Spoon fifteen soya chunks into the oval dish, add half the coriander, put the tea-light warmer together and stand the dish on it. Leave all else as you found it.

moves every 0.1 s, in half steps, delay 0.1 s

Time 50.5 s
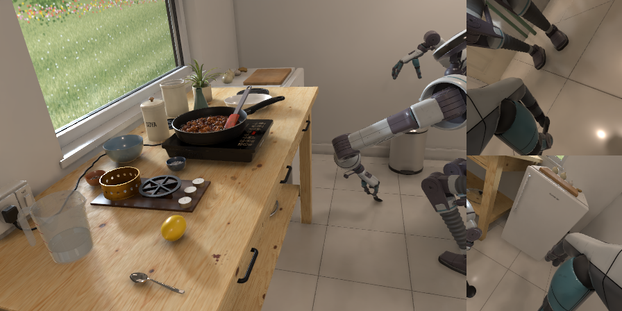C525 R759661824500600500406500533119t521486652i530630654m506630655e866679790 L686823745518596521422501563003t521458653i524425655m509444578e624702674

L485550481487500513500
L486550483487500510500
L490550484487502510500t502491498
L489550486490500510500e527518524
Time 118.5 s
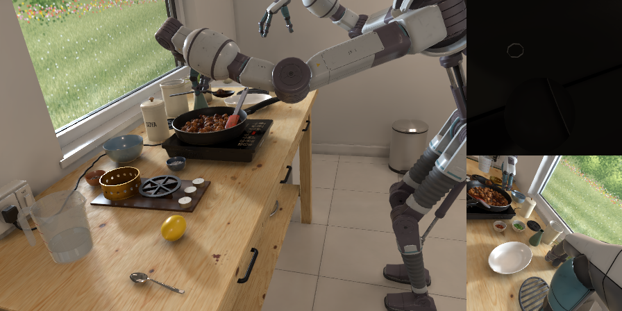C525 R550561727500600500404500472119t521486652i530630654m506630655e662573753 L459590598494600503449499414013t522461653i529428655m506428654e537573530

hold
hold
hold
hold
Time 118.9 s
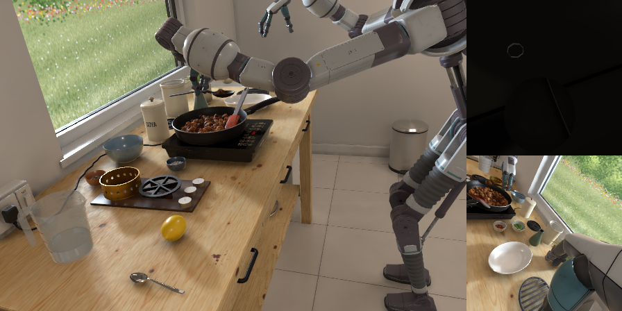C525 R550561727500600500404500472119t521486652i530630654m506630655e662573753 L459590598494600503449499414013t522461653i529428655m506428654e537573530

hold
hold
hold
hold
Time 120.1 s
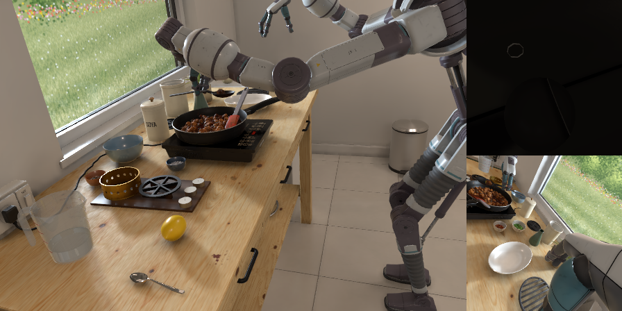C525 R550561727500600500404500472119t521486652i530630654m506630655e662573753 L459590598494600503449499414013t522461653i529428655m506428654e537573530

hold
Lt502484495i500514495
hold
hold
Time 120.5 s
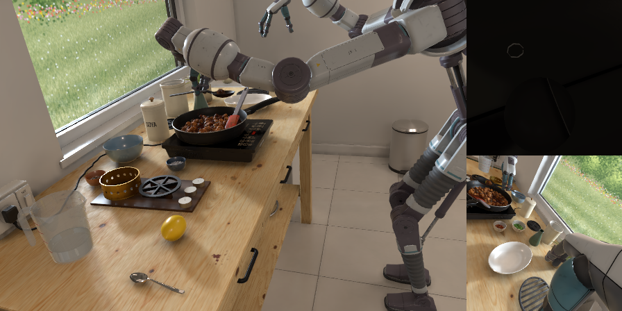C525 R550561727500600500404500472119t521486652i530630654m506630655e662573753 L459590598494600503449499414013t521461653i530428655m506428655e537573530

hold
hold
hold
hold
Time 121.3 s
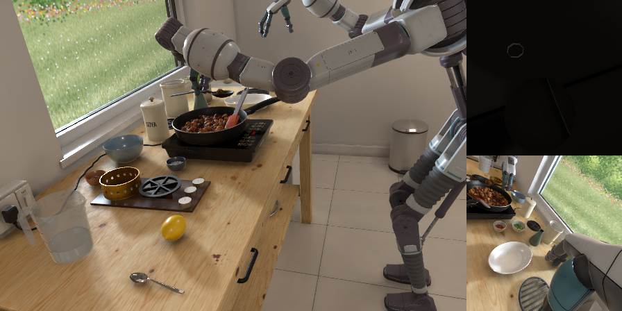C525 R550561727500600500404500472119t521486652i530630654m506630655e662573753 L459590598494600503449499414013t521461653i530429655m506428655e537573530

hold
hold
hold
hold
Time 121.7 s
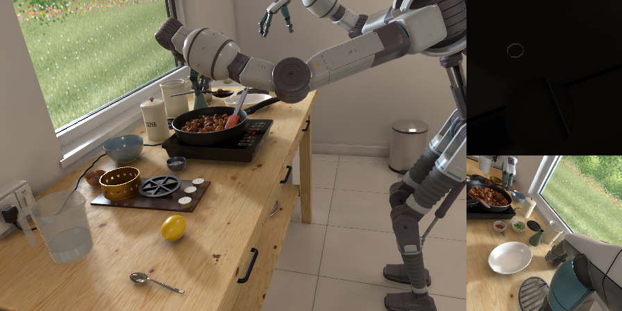C525 R550561727500600500404500472119t521486652i530630654m506630655e662573753 L459590598494600503449499414013t521461653i530429655m506428655e537573530

hold
hold
hold
hold
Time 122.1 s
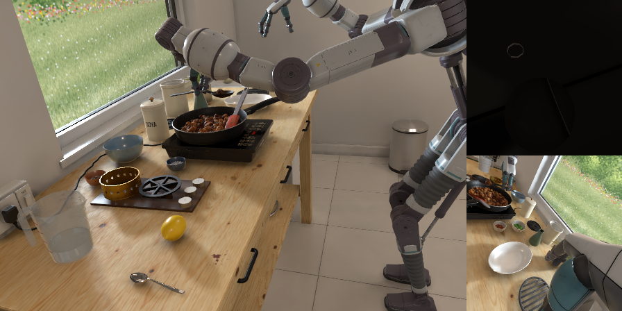C525 R550561727500600500404500472119t521486652i530630654m506630655e662573753 L459590598494600503449499414013t521461653i530429655m506428655e537573530

hold
Lt504484496m500504498
hold
hold
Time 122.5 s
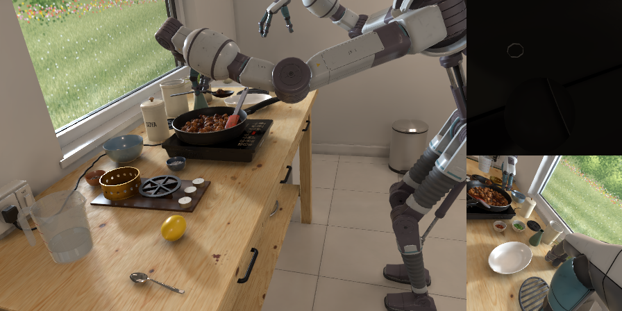C525 R550561727500600500404500472119t521486652i530630654m506630655e662573753 L459590598494600503449499414013t521462653i530429655m506428654e537573530

hold
hold
hold
hold
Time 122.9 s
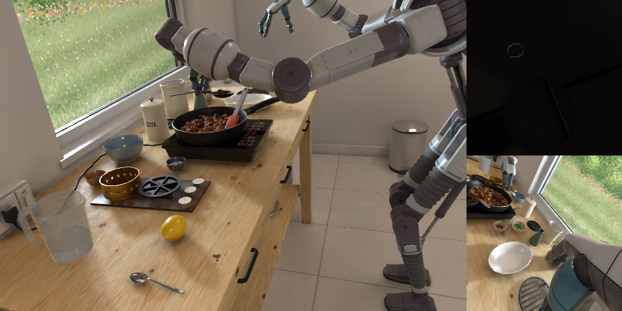C525 R550561727500600500404500472119t521486652i530630654m506630655e662573753 L459590598494600503449499414013t521462653i530429655m506428654e537573530

hold
hold
hold
hold
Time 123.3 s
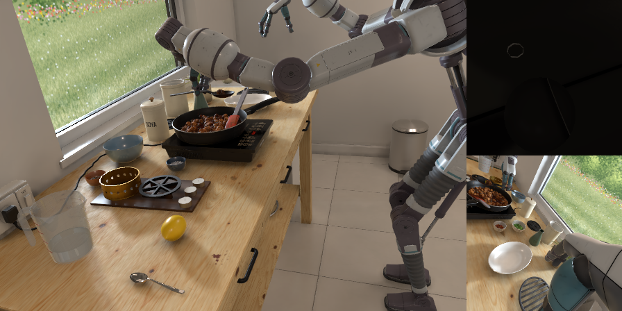C525 R550561727500600500404500472119t521486652i530630654m506630655e662573753 L459590598494600503449499414013t521462653i530429655m506428654e537573530

hold
hold
hold
Le496492493
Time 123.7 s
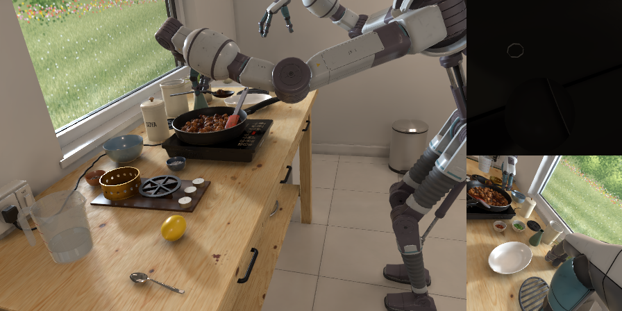C525 R550561727500600500404500472119t521486652i530630654m506630655e662573753 L459590598494600503449499414013t521462653i530429655m506428654e537573530

Le495480477
Le493468467
Le493462465
Le493458465
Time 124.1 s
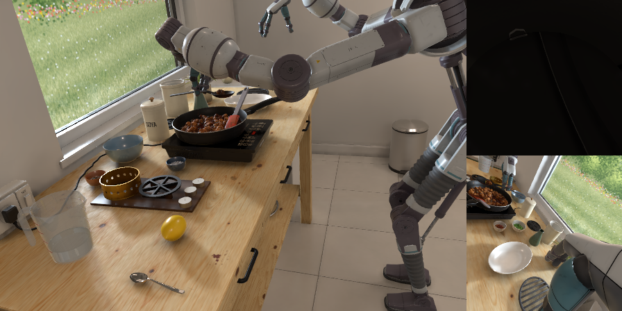C525 R550561727500600500404500472119t521486652i530630654m506630655e662573753 L459590598494600502449499414013t522462653i530429655m506428654e537568524

Le493458465
Le495456469
Le495456472
Le496454476
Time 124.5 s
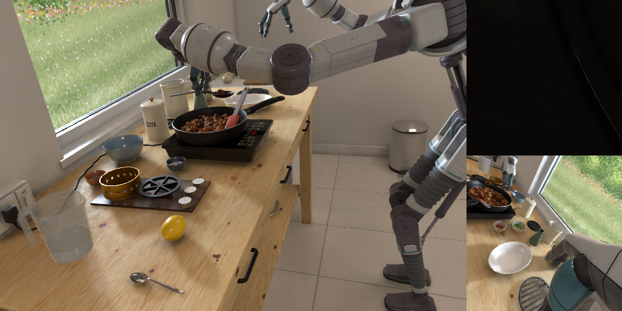C525 R550561727500600500404500472119t521486652i530630654m506630655e662573753 L459590598494600502449498414013t522462653i530429655m506428654e536558518

Le496454479
Le496452482
Le497454483
Le497452486
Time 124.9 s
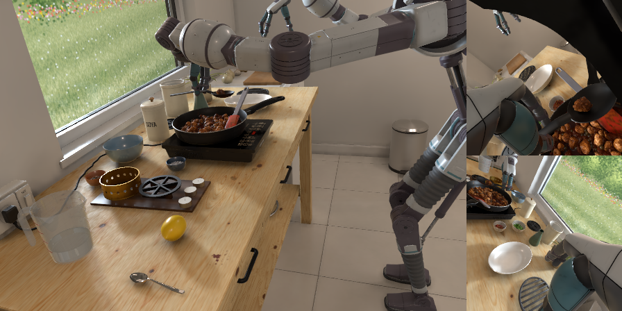C525 R550561727500600500404500472119t521486652i530630654m506630655e662573753 L459590598494600502449499414013t522462653i530429655m506428654e535549514

Le497450489
Le499452493
Le499452496
Le499450499
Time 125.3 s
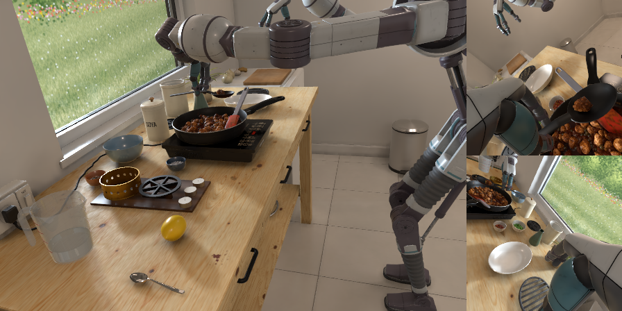C525 R550561727500600500404500472119t521486652i530630654m506630655e662573753 L459590598494600502449499414013t522462653i530429655m506428654e535539512

L500500500e500452503
Le501452504
Le501452507
Le500458508
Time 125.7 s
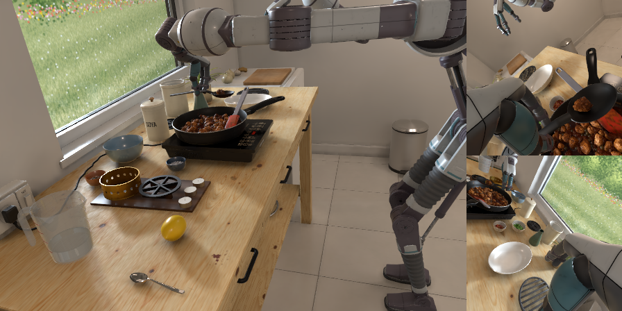C525 R550560727500600500404500472119t521486652i530630654m506630655e662573753 L459590598494600502449499414013t522462653i530429655m506428654e535529513

Le503450511
Le503452514
Le503452517
Le503456520
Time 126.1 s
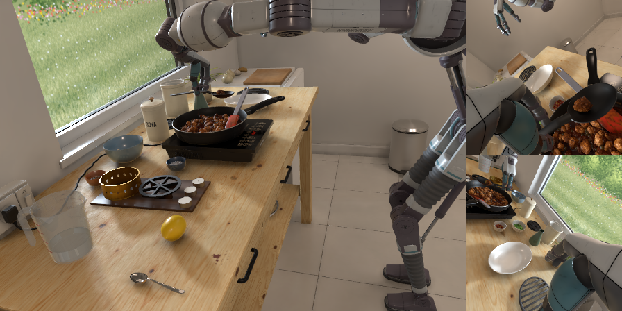C525 R549560727500600500404500472119t521486652i530630654m506630655e662573753 L459590598494600503449499414013t521462653i530429655m506428654e536519515

Le504456521
Le504456524
Le502460528
Le504466524
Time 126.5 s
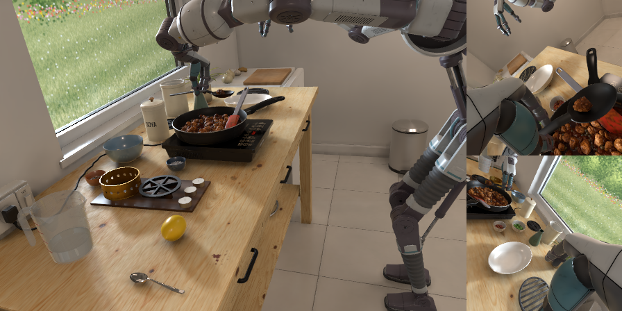C525 R550561727500600500404500472119t521486652i530630654m506630655e662573753 L459590598494600503449499414013t521462653i530429655m506428654e537510520

hold
hold
hold
L499498499
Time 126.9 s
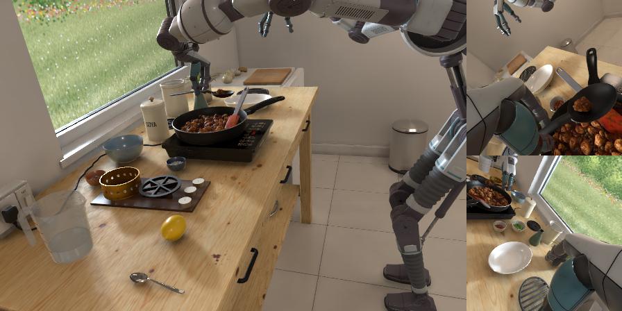C525 R550561727500600500404500472119t521486652i530630654m506630655e662573753 L459590598494600502449499414013t522462653i530429655m506428654e537508522

hold
hold
hold
hold
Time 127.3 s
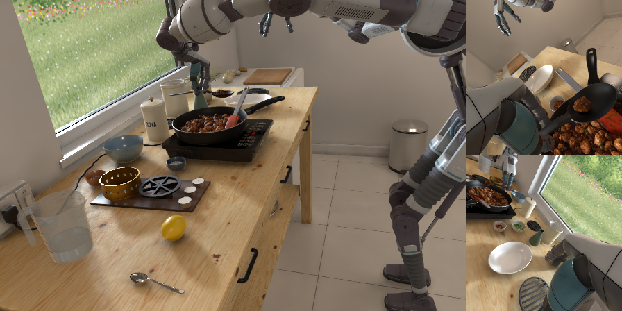C525 R550561727500600500404500472119t521486652i530630654m506630655e662573753 L459590598494600502449499414013t522462653i530429655m506428654e537508522

hold
hold
hold
hold
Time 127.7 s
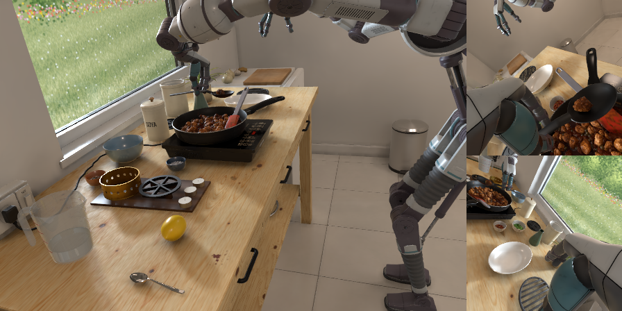C525 R550561727500600500404500472119t521486652i530630654m506630655e662573753 L459590598494600502449499414013t521462653i530429655m506428654e537508522

hold
hold
hold
hold
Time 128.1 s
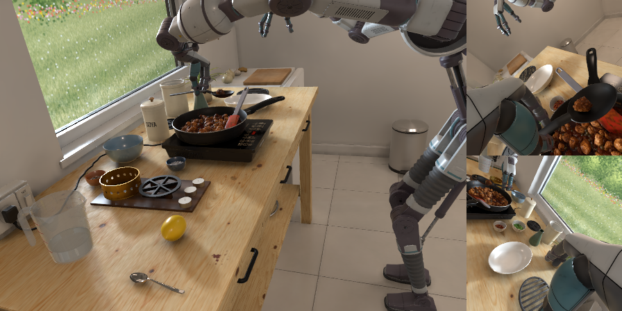C525 R550561727500600500404500472119t521486652i530630654m506630655e662573753 L459590598494600502449499414013t522462653i530429655m506428654e537508522

hold
hold
hold
hold
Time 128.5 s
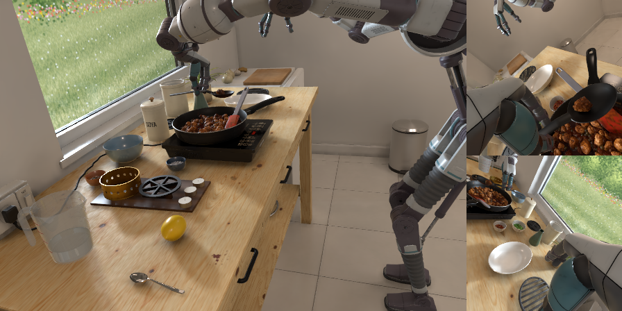C525 R550561727500600500404500472119t521486652i530630654m506630655e662573753 L459590598494600502449499414013t521462653i530429655m506428654e537508522

hold
hold
hold
hold
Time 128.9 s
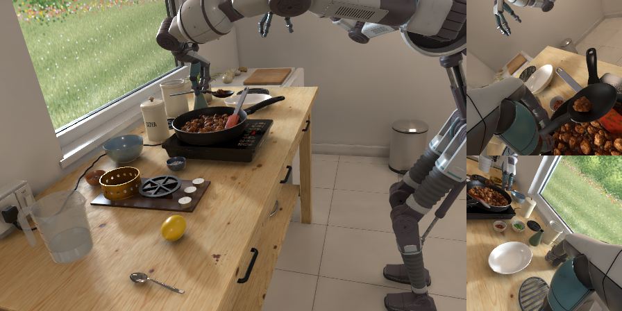C525 R550561727500600500404500472119t521486652i530630654m506630655e662573753 L459590598494600502449499414013t521462653i530429655m506428654e537508522

hold
hold
hold
Lt502483495
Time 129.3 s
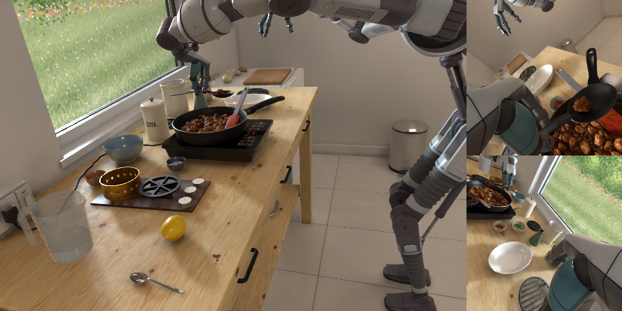C525 R550561727500600500404500472119t521486652i530630654m506630655e662573753 L459590598494600502449499414013t521462653i530429655m506428654e537508522

hold
hold
hold
hold
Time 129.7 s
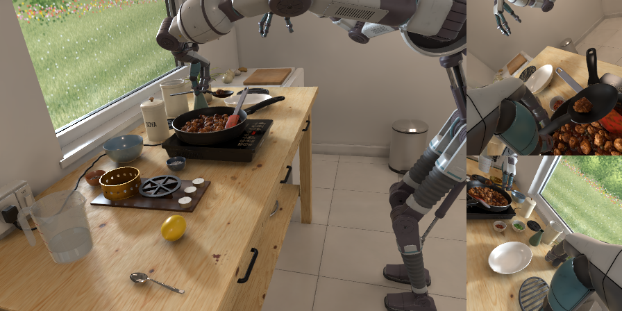C525 R550561727500600500404500472119t521486652i530630654m506630655e662573753 L459590598494600502449499414013t521462653i530429655m506428654e537508522

hold
hold
hold
hold
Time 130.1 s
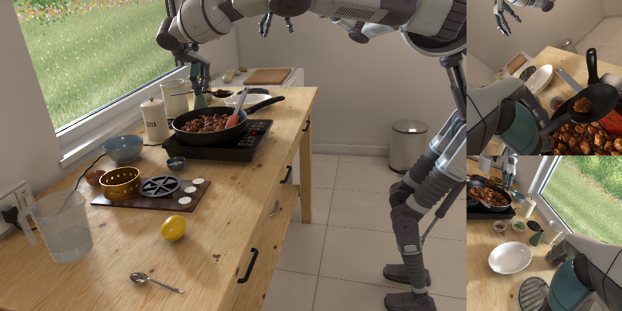C525 R550561727500600500404500472119t521486652i530630654m506630655e662573753 L459590598494600502449499414013t521462653i530429655m506428654e537508522

hold
hold
hold
hold
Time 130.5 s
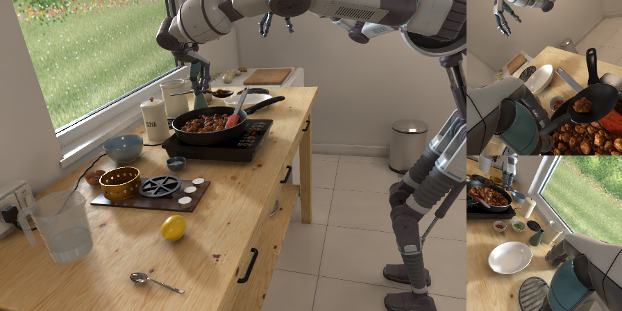C525 R550561727500600500404500472119t521486652i530630654m506630655e662573753 L459590598494600502449499414013t521462653i530429655m506428654e537508522

hold
hold
hold
hold
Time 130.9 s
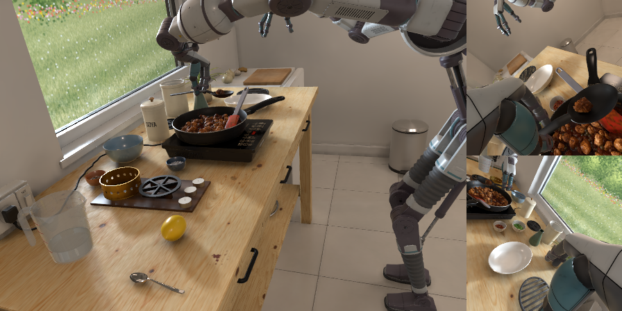C525 R550561727500600500404500472119t521486652i530630654m506630655e662573753 L459590598494600502449499414013t521462653i530429655m506428654e537508522

hold
hold
Lt504483495
hold
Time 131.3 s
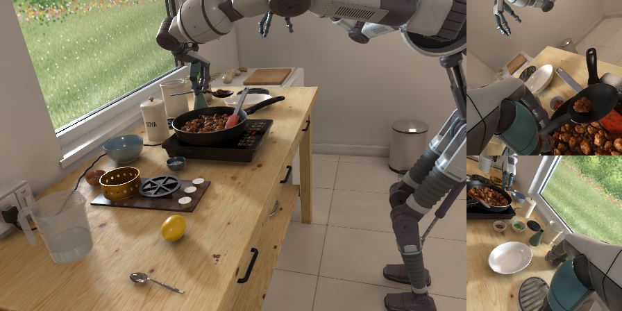C525 R550561727500600500404500472119t521486652i530630654m506630655e662573753 L459590598494600502449499414013t521462653i530429655m506428654e537508522

hold
hold
hold
hold
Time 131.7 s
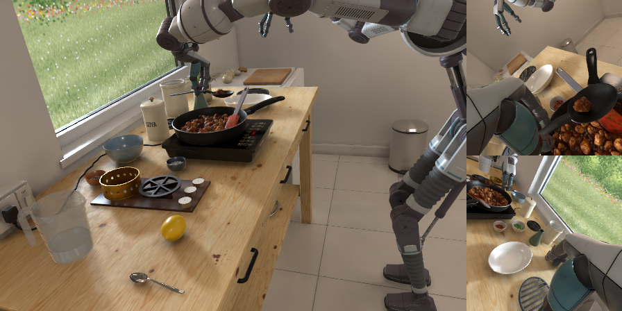C525 R550561727500600500404500472119t521486652i530630654m506630655e662573753 L459590598494600502449499414013t521462653i530429655m506428654e537508522

hold
hold
hold
hold
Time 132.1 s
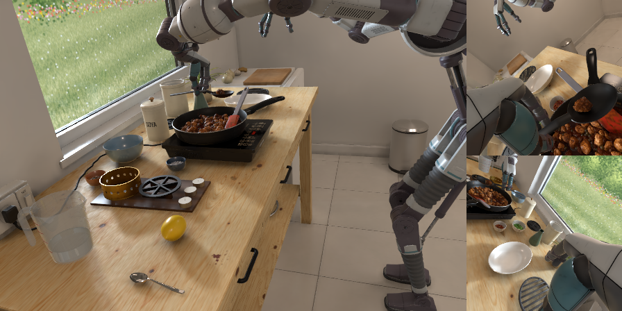C525 R550561727500600500404500472119t521486652i530630654m506630655e662573753 L459590598494600502449499414013t521462653i530429655m506428654e537508522

hold
hold
hold
hold
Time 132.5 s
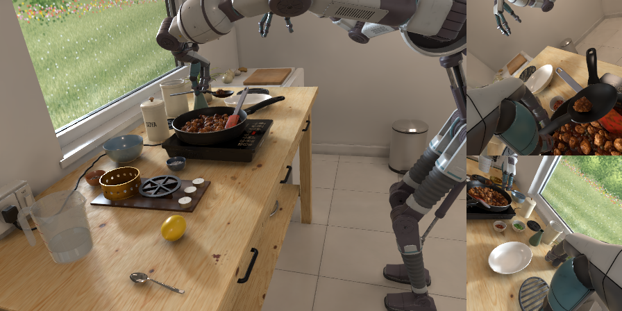C525 R550561727500600500404500472119t521486652i530630654m506630655e662573753 L459590598494600502449499414013t521462653i530429655m506428654e537508522

hold
hold
hold
hold
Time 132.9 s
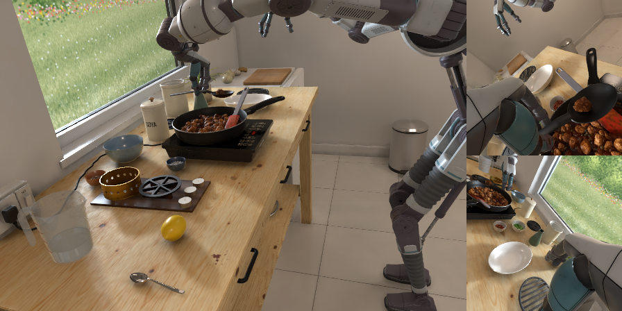C525 R550561727500600500404500472119t521486652i530630654m506630655e662573753 L459590598494600502449499414013t521462653i530429655m506428654e537508522

hold
hold
hold
hold
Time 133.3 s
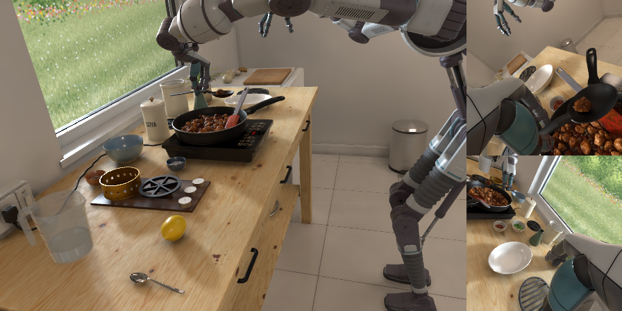C525 R550561727500600500404500472119t521486652i530630654m506630655e662573753 L459590598494600502449499414013t521462653i530429655m506428654e537508522

hold
hold
hold
hold
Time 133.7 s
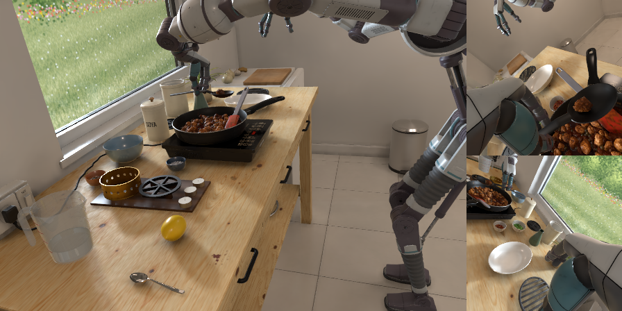C525 R550561727500600500404500472119t521486652i530630654m506630655e662573753 L459590598494600502449499414013t521462653i530429655m506428654e537508522

hold
hold
hold
hold
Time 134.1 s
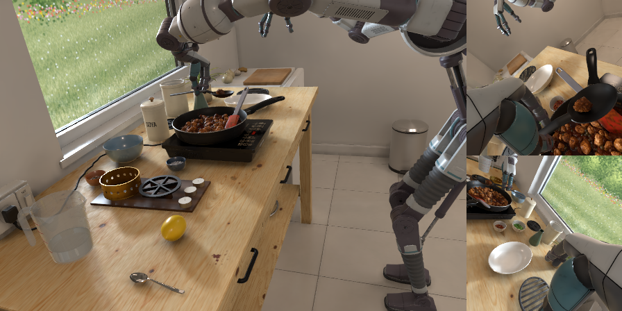C525 R550561727500600500404500472119t521486652i530630654m506630655e662573753 L459590598494600502449499414013t521462653i530429655m506428654e537508522

hold
hold
hold
hold
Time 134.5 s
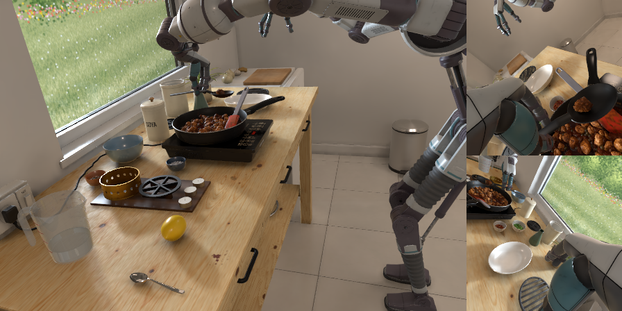C525 R550561727500600500404500472119t521486652i530630654m506630655e662573753 L459590598494600502449499414013t521462653i530429655m506428654e537508522

hold
hold
hold
hold
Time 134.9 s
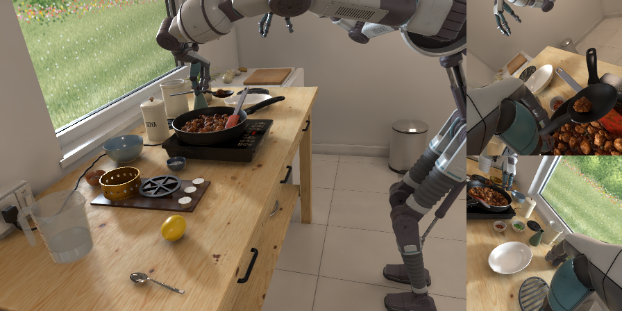C525 R550561727500600500404500472119t521486652i530630654m506630655e662573753 L459590598494600502449499414013t521462653i530429655m506428654e537508522

hold
hold
hold
hold
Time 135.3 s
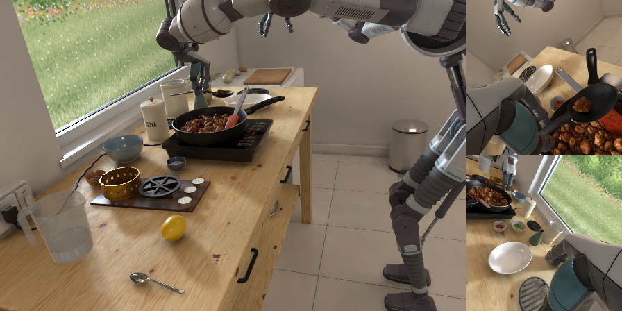C525 R550561727500600500404500472119t521486652i530630654m506630655e662573753 L459590598494600502449499414013t521462653i530429655m506428654e537508522

hold
hold
hold
hold
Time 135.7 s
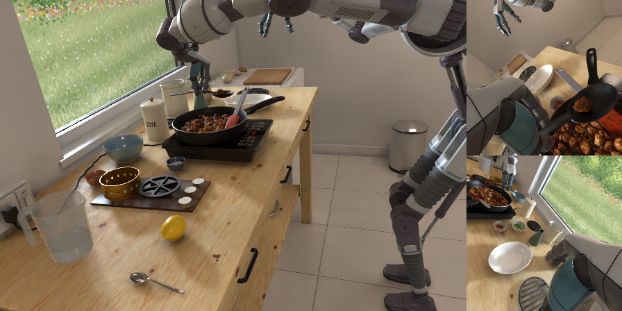C525 R550561727500600500404500472119t521486652i530630654m506630655e662573753 L459590598494600502449499414013t521462653i530429655m506428654e537508522

L496496499508502506500
L493492496515502513500e504516449
L487486490522502517500e508534422
L486484488529502522500e511548408
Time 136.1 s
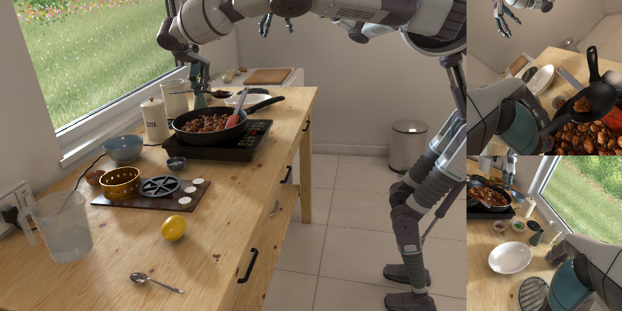C525 R550561728500600500404500472119t521486652i530630654m506630655e662573753 L458589598488599509448502414013t521462653i530429655m506428654e538511513

L485484487534502523500e514560405
L483482488535502525500e517566411
L482484490535500525500e517576420
L482484493535500525500e518580430
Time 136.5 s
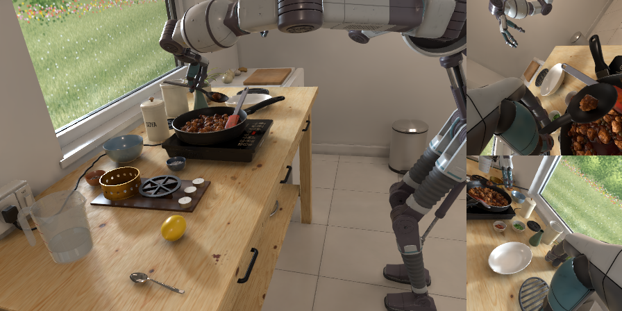C525 R550561727500600500404500472119t521486652i530630654m506630655e662573753 L454585597472591531446512417013t521462653i530429655m506428654e541524495

L483486491534502526500e519584439
L482484490534502526500e519586451
L482486490535502525500e519588459
L483490491535502525500e516592471
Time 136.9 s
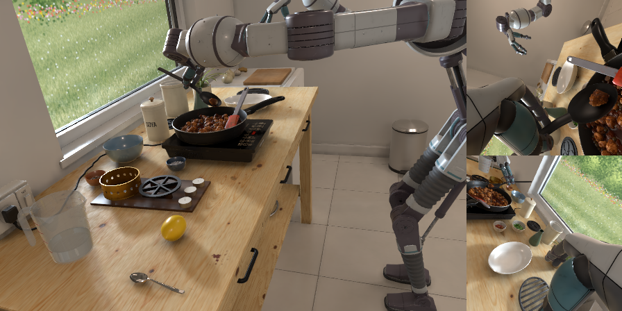C525 R550560727500600500404500472119t521486652i530630654m506630655e662573753 L449581596458574551442521421013t521462653i530429655m506428654e545541484

L482492493534502526500e516592479
L480488494534502526500e516590490
L483498494531502523500e514588500
L485508496528502520500e513586510
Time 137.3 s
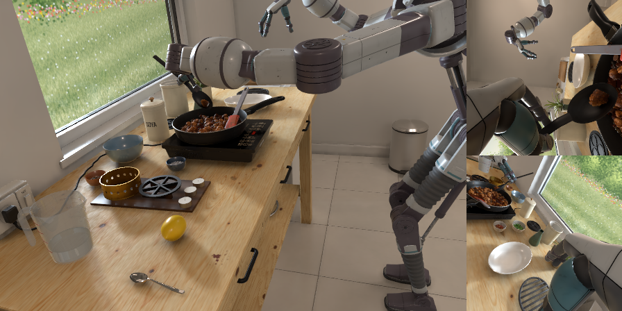C525 R550561727500600500404500472119t521486652i530630654m506630655e662573753 L445577595447552567436528428013t521462653i530429655m506428654e549559482

L490532498518502513500e511580517
L494554503e510572521
L497558506503500500500e508562520
L499552504501498499500e507550518
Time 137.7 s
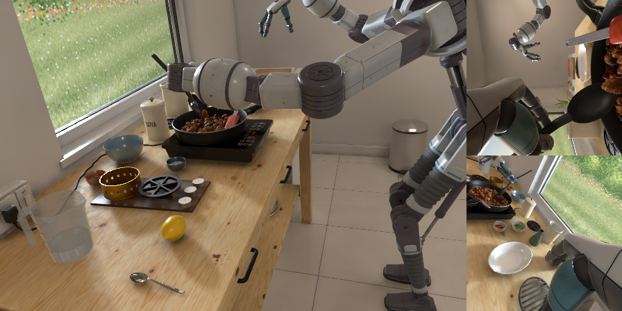C525 R550561727500600500404500472119t521486652i530630654m506630655e662573753 L443584594444540573433531432013t521462653i530429655m506428654e551574485

L497548503500498497500e507544518
L499544501499498496500e507540521
L503544497499498493500e507538516
L503532489500498492500
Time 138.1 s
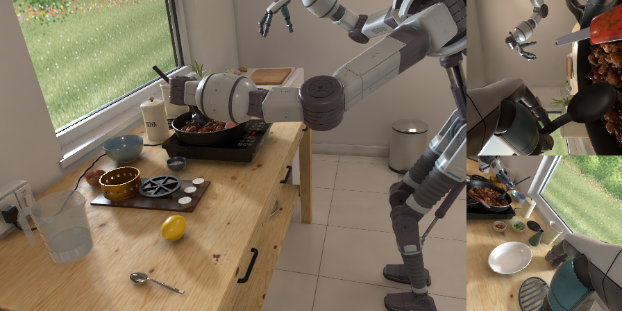C525 R550561727500600500404500472119t521486652i530630654m506630655e662573753 L442594595445542572435532431013t521462653i530429655m506428654e552582489

L506528480497498489500
L510520473497496489500
L516512471497496491500
L522510468497498494500
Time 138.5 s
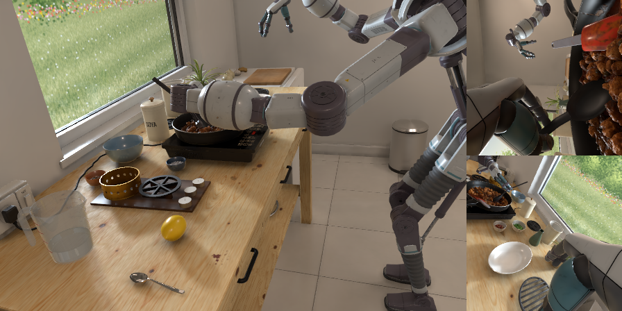C525 R549561727500600500404500472119t521486652i530630654m506630655e662573753 L444599590446547570439536429013t522462653i530429655m506428654e555584485

L523502466
L525502465499500499500
L525502465
L525502465500498500500e525494459
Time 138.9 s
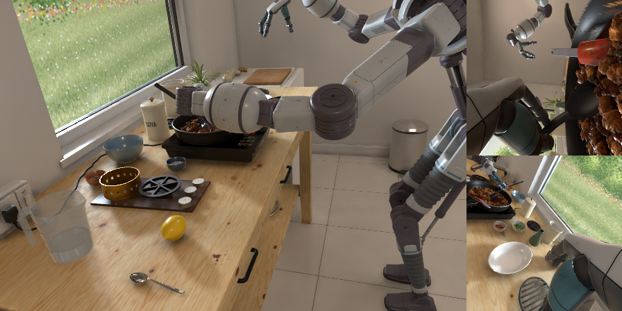C525 R550561727500600500404500472119t521486652i530630654m506630655e662573753 L449600583447549569441536428013t522462653i530429655m506428654e560584478

L525504465m501502499e525492459
L525502465497500500500
L526502466497500500500
L525502465
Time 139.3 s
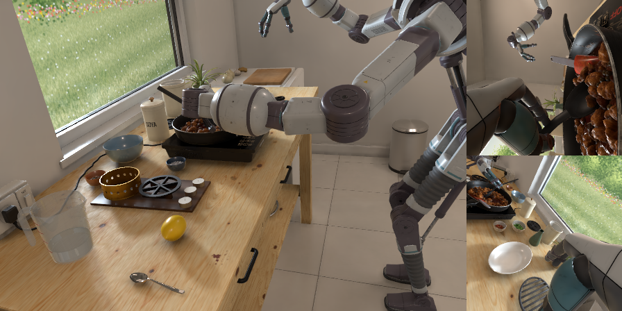C525 R550561727500600500404500472119t521486652i530630654m506630655e662573753 L454601576446550568442536427013t523462653i530428655m507428654e565582469

L525504465499500499500
L523502466499500499500
L519502471496498499500
L514504480493498496500
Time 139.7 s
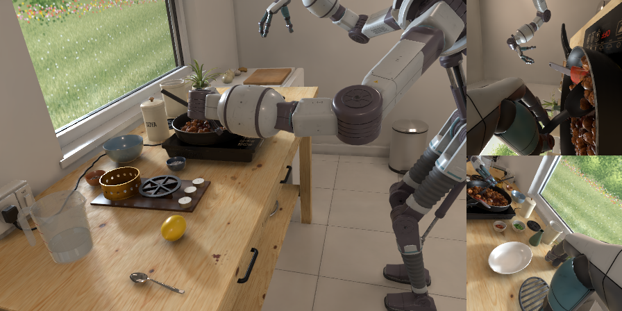C525 R550561727500600500404500472119t521486652i530630654m506630655e662573753 L459601569445551566443535426013t523461653i530428655m507429654e570581463

L504506493487496493500
L494508503482494490500
L490510507480494488500e482468504
L490510507479494487500
